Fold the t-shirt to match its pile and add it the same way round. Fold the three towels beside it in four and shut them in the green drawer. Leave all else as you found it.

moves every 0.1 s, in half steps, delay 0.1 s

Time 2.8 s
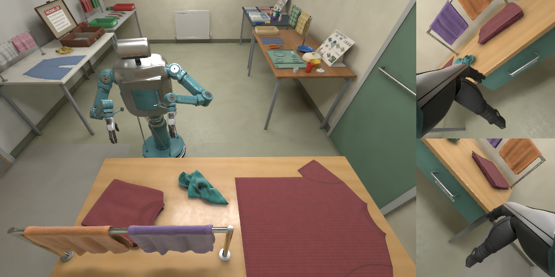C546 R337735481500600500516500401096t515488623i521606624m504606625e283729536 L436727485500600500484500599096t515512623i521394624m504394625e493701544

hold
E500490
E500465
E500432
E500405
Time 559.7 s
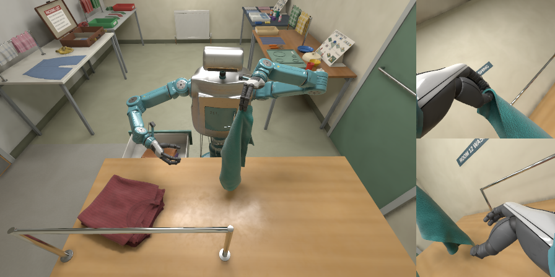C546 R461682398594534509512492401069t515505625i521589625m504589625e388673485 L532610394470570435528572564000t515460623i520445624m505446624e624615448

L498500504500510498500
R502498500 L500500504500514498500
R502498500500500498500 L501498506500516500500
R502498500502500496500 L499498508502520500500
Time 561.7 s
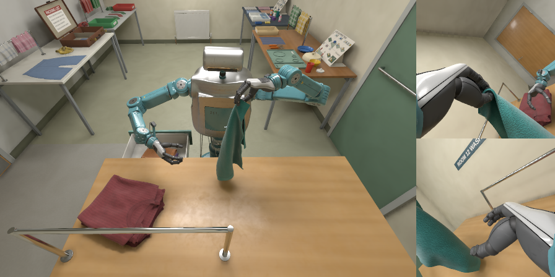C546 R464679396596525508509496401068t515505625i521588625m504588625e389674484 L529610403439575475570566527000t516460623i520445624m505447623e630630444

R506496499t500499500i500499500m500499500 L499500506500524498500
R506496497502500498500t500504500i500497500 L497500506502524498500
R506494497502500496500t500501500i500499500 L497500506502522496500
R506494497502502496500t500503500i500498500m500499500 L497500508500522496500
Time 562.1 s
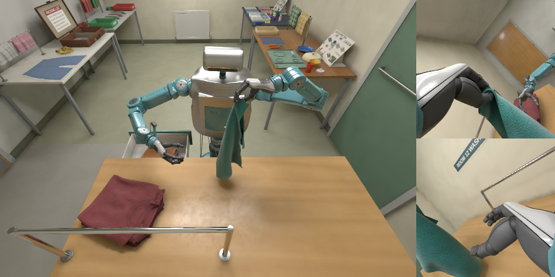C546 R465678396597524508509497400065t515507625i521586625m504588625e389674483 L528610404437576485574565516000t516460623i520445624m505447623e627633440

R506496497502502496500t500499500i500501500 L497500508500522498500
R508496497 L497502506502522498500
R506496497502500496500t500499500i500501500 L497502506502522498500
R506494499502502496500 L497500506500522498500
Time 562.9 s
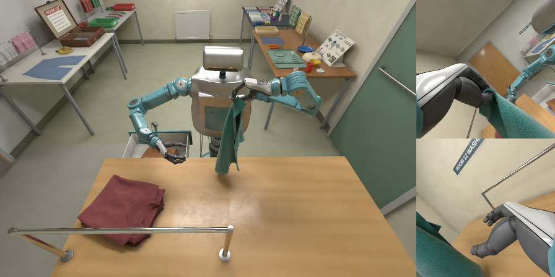C546 R468676395598518507507498400065t515507625i521586625m504587625e390675482 L527610408439579507578562490000t516460623i520445624m505447623e617635432

R506496499t500501500i500499500m500499500 L496500504498522498500
R508496499502502498500t500503500i500498500m500499500 L496500504498522498500e457508476
R506496499502502496500t500499500i500501500 L496500504500522498500
R506496499 L496502504500522498500
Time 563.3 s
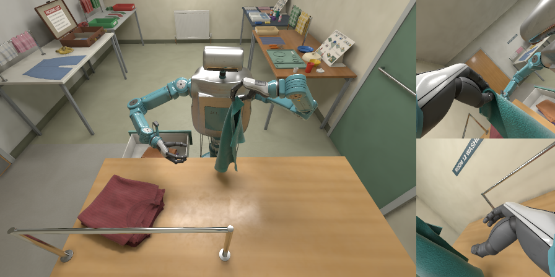C546 R470675395599516505506499400061t515509625i521584625m504586625e390675482 L526610409442579517576561477000t517460623i520445624m505447623e610636428

R506496499500502496500t500499500 L498500504500524498500e458502484
R506496499 L498500504500524498500
R506498497502502498500 L496502502500522498500
R508496497502502496500t500501500m500499500 L496500504498522496500
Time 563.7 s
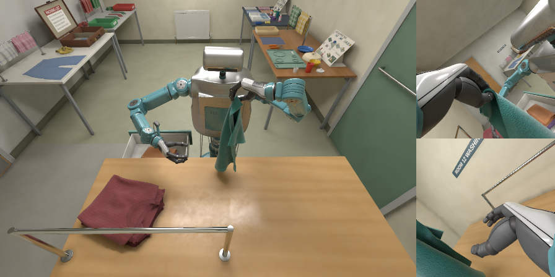C546 R471674394599513504504500400062t515508625i521585625m504586625e390675481 L526611410447580527571560462000t517459623i520445624m505447623e599636424

R508496499 L496500504498522496500
R506496499500502498500t500503500i500497500 L496500504500522498500
R506496499500502496500t500501500i500499500 L496500502500522498500
R506496499502502496500 L498500502500522498500
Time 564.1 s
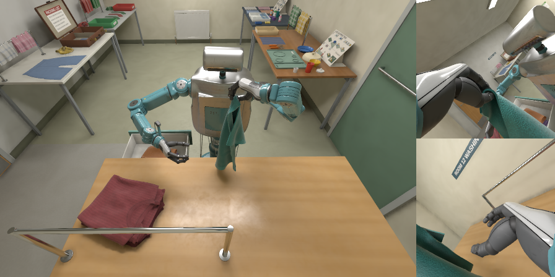C546 R472673394599511503503500400060t515509625i521584625m504585625e391676481 L526611411453581534566558452000t517459623i520445624m505447623e593634423

R506498499502502498500 L498500504500518498500
R504498500 L498502502500514498500
R502498500500502498500 L498500502498510498500
L498500500498506500500
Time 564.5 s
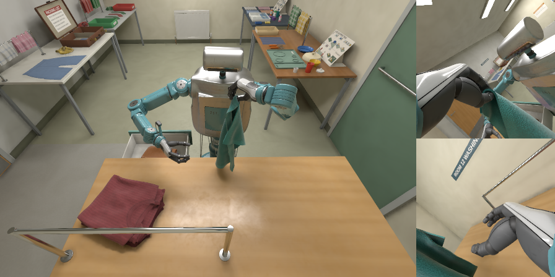C546 R473673394600509502502501400060t515510625i521584625m504585625e391676480 L525611412458582539560557444000t517459623i520445624m505447623e585631422

R500500500 L500500500500502500500
hold
hold
hold
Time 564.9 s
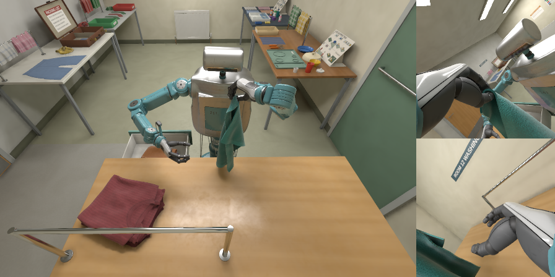C546 R473673394600509501501501400060t515510625i521584625m504585625e391676481 L525611412459582540559557443000t517459623i520445624m505447623e584631422

hold
hold
hold
hold
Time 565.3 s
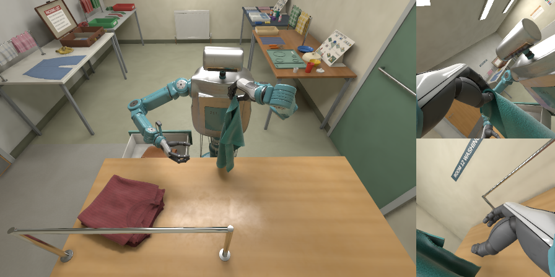C546 R473673394600509501501501400060t515510625i521584625m504585625e391676481 L525611412459582540559557443000t517459623i520445624m505447623e584631422

hold
hold
hold
hold
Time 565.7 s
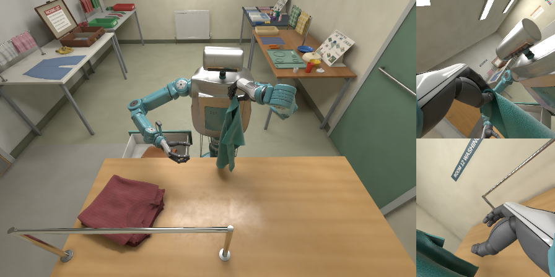C546 R473673394600509501501501400060t515510625i521584625m504585625e391676481 L525611412459582540559557443000t517459623i520445624m505447623e584631422

hold
hold
hold
hold
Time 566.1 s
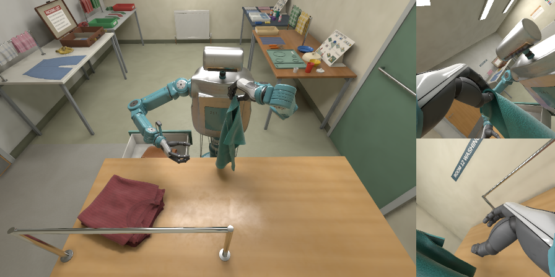C546 R473673394600509501501501400060t515510625i521584625m504585625e391676481 L525611412459582540559557443000t517459623i520445624m505447623e584631422

hold
hold
hold
hold
hold
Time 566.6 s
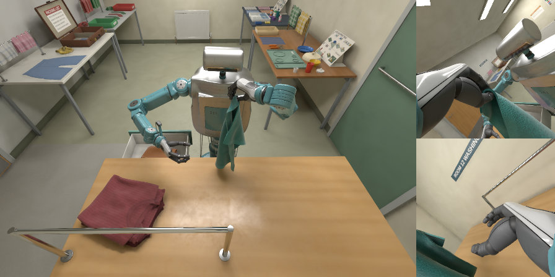C546 R473673394600509501501501400060t515510625i521584625m504585625e391676481 L525611412459582540559557443000t517459623i520445624m505447623e584631422

hold
hold
hold
hold
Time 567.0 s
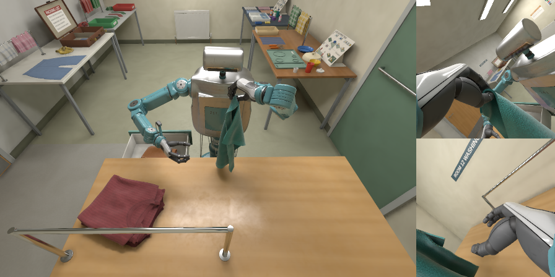C546 R473673394600509501501501400060t515510625i521584625m504585625e391676481 L525611412459582540559557443000t517459623i520445624m505447623e584631422

hold
hold
hold
hold
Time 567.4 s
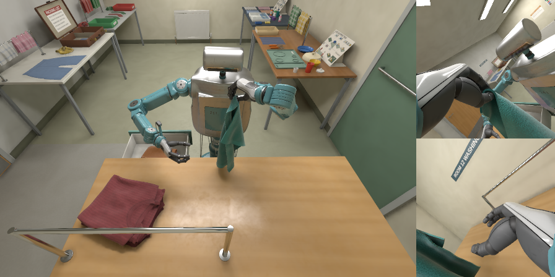C546 R473673394600509501501501400060t515510625i521584625m504585625e391676481 L525611412459582540559557443000t517459623i520445624m505447623e584631422

hold
R506494499500500502500m500499500
R510488499500498504500i500499500m500499500
R514482501498498504500t500504500i500497500
R520478500498498504500t500501500i500499500m500498500
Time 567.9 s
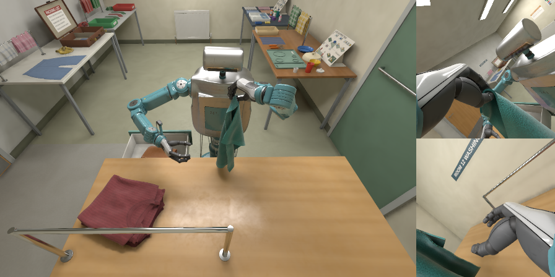C546 R475672394599510502502501400059t515510625i521584625m504584625e391674480 L525611412459582540559557443000t517459623i520445624m505447623e584631422

R524476500501498506500t500502500i500498500
R526474499501498508500t500506500i500495500m500496500
R528474499499498508500t500501500i500499500m500499500
R528476499499498506500t500505500i500496500m500498500e504462478
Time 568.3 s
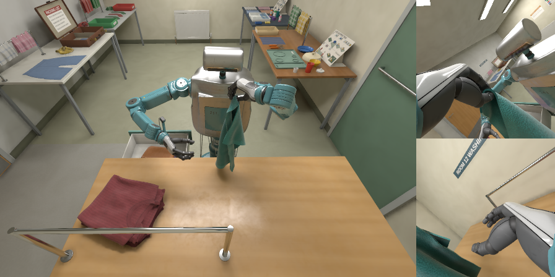C546 R479667394599514503503500400054t515512625i521581625m504582625e391669476 L525611412459582540559557443000t517459623i520445624m505447623e584631422

R528478499499498506500t500498500i500502500e504464480
R528478499499498508500t500500499i500499500
R530480499501498508500t500498500i500501500m500499500
R530482499501498506500t500500499
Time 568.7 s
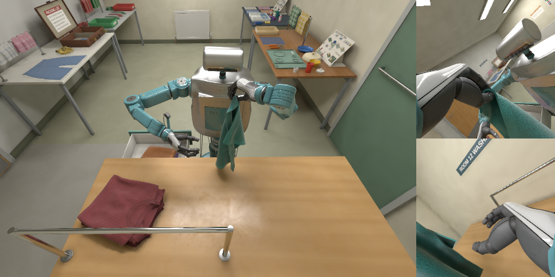C546 R486662394598520505505500400051t515514625i521580625m504581625e392662471 L525611412459582540559557443000t517459623i520445624m505447623e584631422

R530484499499498506500t500501500i500499500m500499500
R532484499499498506500t500502500m500498500
R532486499499498506500t500504500i500497500
R532486499501498508500t500502500i500498500m500498500
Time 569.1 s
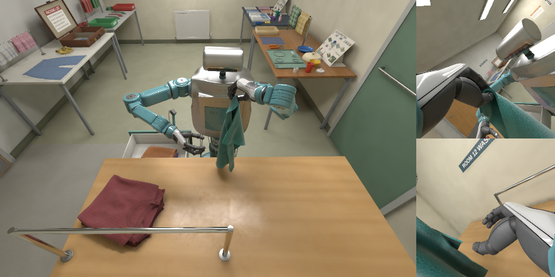C546 R493658393597525507507500400049t515515624i521579625m504579625e395654465 L525611412459582540559557443000t517459623i520445624m505447623e584631422

R534486501501500508500t500503500i500498500
R534488501499500506500t500507499i500496499m500497499
R534490501499498506500t500501500i500499500m500499500
R534492499501498506500t500504500i500496500m500497500e522466478
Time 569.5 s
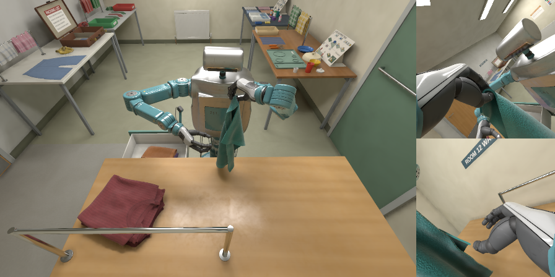C546 R500656394595529507507500400043t515519624i521576625m504577625e397649462 L525611412459582540559557443000t517459623i520445624m505447623e584631422

R536496498501500506500t500499500i500500501m500500501e520468480
R534498501498500504500t500504500i500497500m500498500e520480480
R532502501t500498500i500501500e520488480
R528504499500500502500
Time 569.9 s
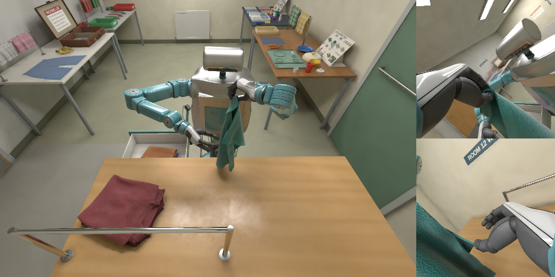C546 R507655393594533508508500400039t515521624i521574626m504576626e402643457 L525611412459582540559557443000t517459623i520445624m505447623e584631422

R522504500
R516504500
hold
R502502500
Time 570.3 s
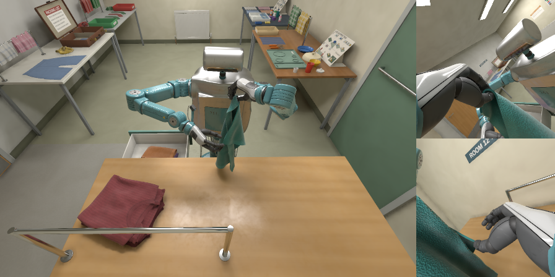C546 R512656393594534508508500400040t515519624i521575625m504575625e405643454 L525611412459582540559557443000t517459623i520445624m505447623e584631422

hold
hold
R502500502
R506500503
R508502503500500502500t500504500i500497500m500498500
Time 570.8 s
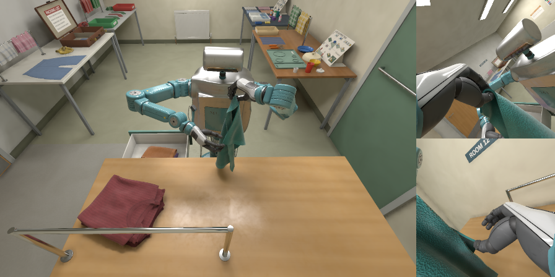C546 R513656393594534508508500400040t515519624i521575625m504575625e405643454 L525611412459582540559557443000t517459623i520445624m505447623e584631422

R510504503t500501500i500499500m500499500
R512504501t500503500i500498500m500499500
R512504501t500499500i501500500
R512502499t500503500i500497500m500499500
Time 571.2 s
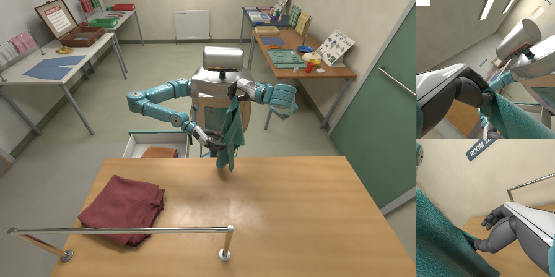C546 R515657394593535508508500400037t515521624i521573625m504573625e407644452 L525611412459582540559557443000t517459623i520445624m505447623e584631422

R512502499t500501500i500499500m500498500
R512504497t500503500i500498500
R512504495t500501500i500498500m500498500
R512504497t500502500
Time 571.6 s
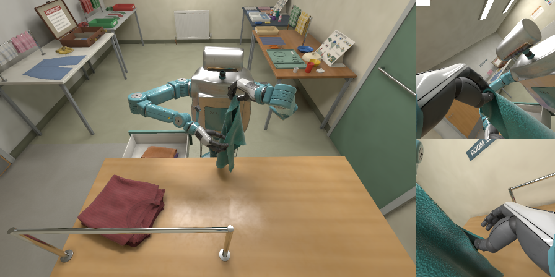C546 R518657394593535508508500400034t516523624i521571625m504572625e408645451 L525611412459582540559557443000t517459623i520445624m505447623e584631422

R512504501t500508499i500494499m500497499
R512504503t500503500i500498500m500497500
R510504503t500504500i500497500m500498500
R508504503t499498501i500500501
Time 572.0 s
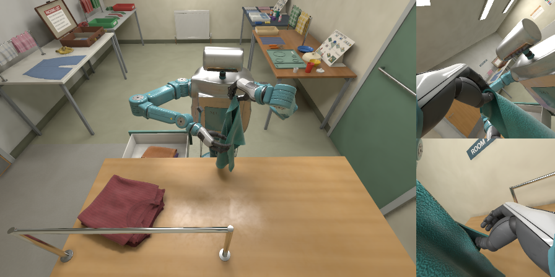C546 R520658393593535508508500400025t516528624i521567625m504569625e410647449 L525611412459582540559557443000t517459623i520445624m505447623e584631422

Rt500502500i500498500m500499500
R502500502t500509498i500494498m500496499
Rt500501500i500498500m499500500
Rt500498500i500502500m500499500
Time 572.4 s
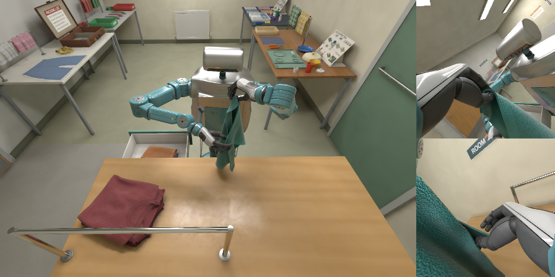C546 R521659394593535508508500400018t515532623i521563624m504566625e410648448 L525611412459582540559557443000t517459623i520445624m505447623e584631422

Rt500495501
hold
hold
hold
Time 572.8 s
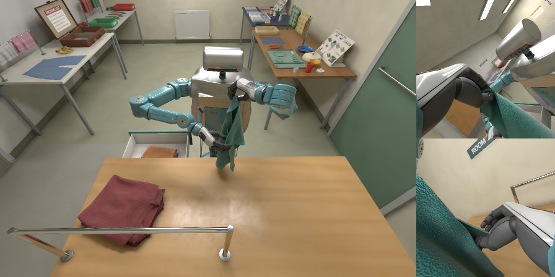C546 R521659394593535508508500400023t515528624i521566625m504566625e410648448 L525611412459582540559557443000t517459623i520445624m505447623e584631422

hold
hold
hold
hold
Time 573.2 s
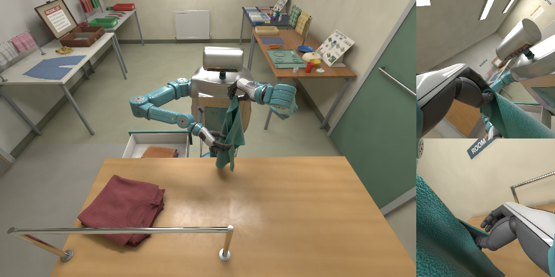C546 R521659394593535508508500400023t515528624i521566625m504566625e410648448 L525611412459582540559557443000t517459623i520445624m505447623e584631422

hold
hold
R492498499t500499500m500501500
R484494500t500497500i500502500m500502500
R476488498498502500500
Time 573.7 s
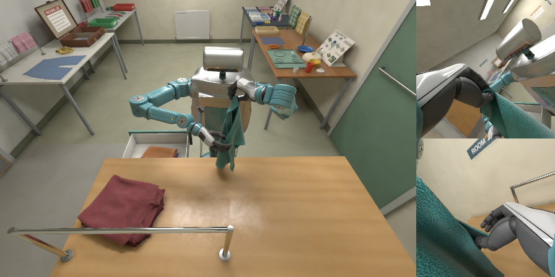C546 R520658394593535508508500400024t515528624i521567625m504567625e410648448 L525611412459582540559557443000t517459623i520445624m505447623e584631422

R470486499t500496500i500503500m500503500
R466486497500502498500e480474524
R464486498t500497500i500503500m500503500e478476526
R464490498500502500500e480484524 L500500500498498500500
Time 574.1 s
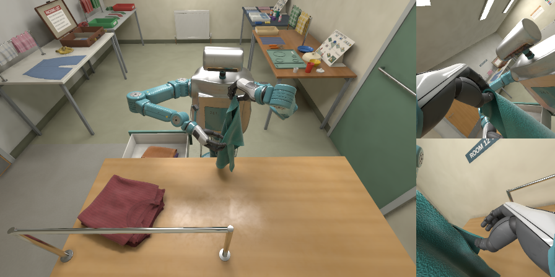C546 R513655393594534506507499400032t515523624i521570625m504570625e405643454 L525611412459582540559557443000t517459623i520445624m505447623e584631422

R464496498500502500500t500497500i500503500m500503500e480490524 L500500500496494500500
R464498498500504498500 L502498498494488503500
R464498500500506498500t500497500i500502500m500502500 L504498498490482503500
R466500499500506498500 L506498495488480503500
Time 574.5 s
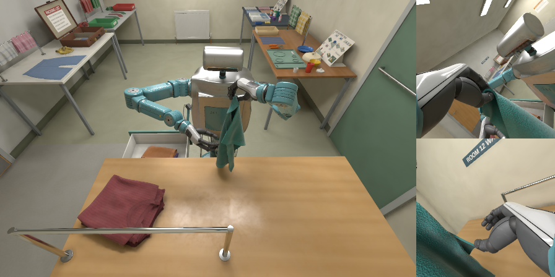C546 R506654393594533504504499400037t515521624i521573625m504573625e402642458 L525611412456583534562556445000t517459623i520445624m505447623e587631422

R466498499500506498500t500498500i500502500m500502500 L505498491488482503500
R466498499502506498500 L503498490490482503500
R468500499502506498500t500498500i500502500m500502500 L503498490490480503500
R472500499500506498500 L505498489490480503500
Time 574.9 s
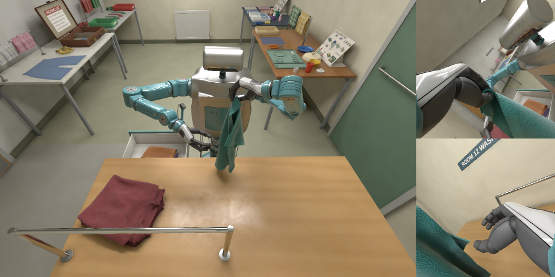C546 R498654392595532500500500400040t515519624i521575625m504575625e397643463 L526611409450584520568552449000t517459623i520445624m505447623e594632423

R476500500500506498500t500498500i500502500m500502500 L505498489490480501500
R482500500 L503498490488482501500
R484502500500504500500 L503498492488482499500
R486502499500504500500 L503498492490480499500e531492513
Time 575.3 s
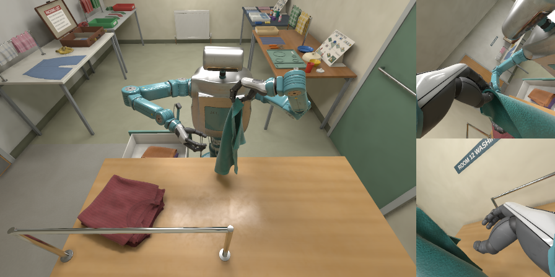C546 R493654392595531496495499400044t515517624i521577625m504577625e394645467 L527610406448585504576549456000t517459623i520445624m505447623e601633425

R486502499500504500500 L503498492490480499500e529488513
R488502499500504498500 L503498492488482497500e523492512
R488502499500504498500t500499500i500501500m500501500 L503500490490482497500e517494508
R488500499500504500500 L503498490490480497500
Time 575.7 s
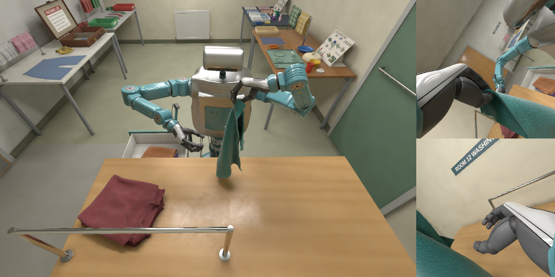C546 R490654392595530493493499400045t515517624i521577625m504577625e394645469 L527610404449586491582544463000t517459623i520445624m505447623e605631427

R490504499500504500500 L501500490490480497500
R492502499498504498500 L501498490488480497500
R492504501500504498500 L501500492488482497500
R490504501500504500500 L503498490490482497500
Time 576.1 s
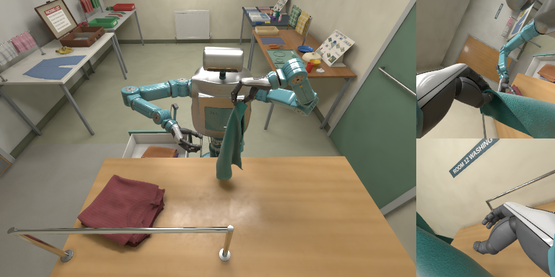C546 R488655392595529490490499401046t515517624i521577625m504578625e392647470 L528610401454586477587540472000t516460623i520445624m505447623e609630429

R492504499500504500500t500499500 L501498490490480499500
R492504499500504498500 L501500490488480497500
R492504501500504498500i500501500m500501500 L503500490488482497500
R492506501500504500500 L501500490490482497500
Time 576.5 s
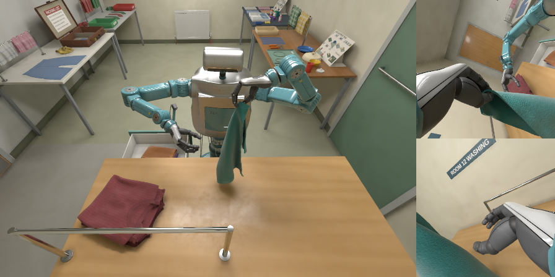C546 R486656391595529487487499401047t515516624i521577625m504578625e392649472 L528610398460584463591536482000t516460623i520445624m505447623e613629431

R494506499500504500500 L501500488490480497500
R494504499500504498500 L501498490490480497500
R494504501500504498500t501499500i500501500 L499500490490482497500
R494504501500504500500 L499500490488482499500i500512496
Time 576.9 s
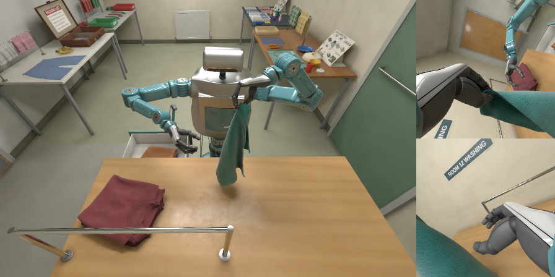C546 R485657391595528484484499401048t515516624i522578625m504579625e391650473 L529610396468581452594533492000t516460623i520445624m505447623e615627433

R494504501500504500500 L501500488488480497500
R496504500500504500500 L501500488490480497500
R496504498500504498500 L499500490490482497500t501483493m500504499
R496504498500504498500 L499502488491482493500
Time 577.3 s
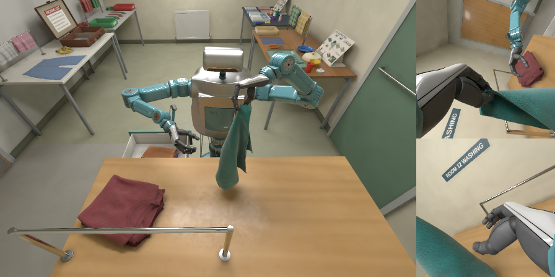C546 R483658391594527481480499402049t515515624i522579625m504579625e390653474 L529610392478577440595531505000t517460623i521446625m505447624e616624435

R496502500500504500500 L499500488491480491500t501482493e495474511
R496502500500506500500 L497500488491480491500i499512495
R496502500 L497500488491482493500m500504498
R496504500500504500500 L499502486493482493500
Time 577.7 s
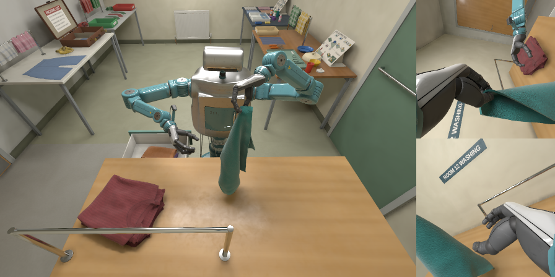C546 R483658391594527478477499403049t515515624i522579625m504579625e390654474 L529610390490574434595526515000t517460623i522446625m505447624e615620437

R496502498500504500500 L499500486493480491500i498512495
R496502498500506498500 L499500488491480491500
R496502500 L497500488491482491500
R496502500500504500500 L499502486493482491500
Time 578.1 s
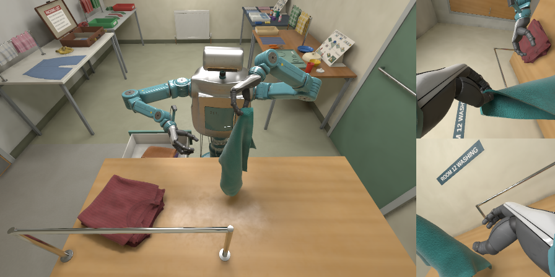C546 R482659391593526475474499403049t515515624i522579625m504579625e390655474 L530610387505570429594521527000t517460623i521446625m504447624e611617437

R496502498500506500500 L499500486493480491500
R496504498500506500500 L499500486491480493500
R498502500500504500500 L497500486491482493500
R498502498500504500500 L497500486491482491500
